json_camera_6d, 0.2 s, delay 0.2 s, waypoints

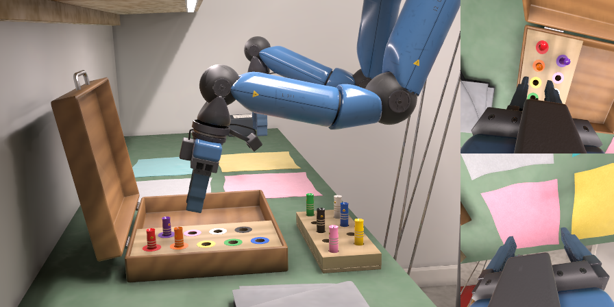R 85 -73 1616, 4 97 22, -8 -22 97, 94. L -67 91 1053, -22 96 20, -7 -22 97, 36. Base. Camera 449, -4 -97 -22
{"right": {"position": [0.085, -0.073, 1.616], "rotation": [-0.996, 0.056, -0.066, -0.077, -0.218, 0.973], "gripper": 0.094}, "left": {"position": [-0.067, 0.091, 1.053], "rotation": [-0.973, -0.199, -0.115, -0.072, -0.215, 0.974], "gripper": 0.036}, "base": [0.000, 0.000, 0.000]}

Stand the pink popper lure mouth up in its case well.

{"right": {"position": [0.086, -0.072, 1.616], "rotation": [-0.997, 0.053, -0.058, -0.068, -0.214, 0.974], "gripper": 0.094}, "left": {"position": [-0.023, 0.085, 1.043], "rotation": [-0.974, -0.194, -0.114, -0.071, -0.215, 0.974], "gripper": 0.036}, "base": [0.000, 0.000, 0.000]}
